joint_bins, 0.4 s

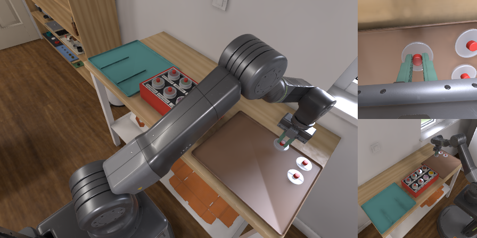R joints 14 62 51 0 68 -14, 695 -228 51, 0 0 -100, 0 -100 0, 16. Torso joints 492. Base. Camera 58 -218 689, 48 42 -77, 72 -69 7

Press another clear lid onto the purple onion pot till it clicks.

105 96 174 128 114 151 19 128 128 128 128
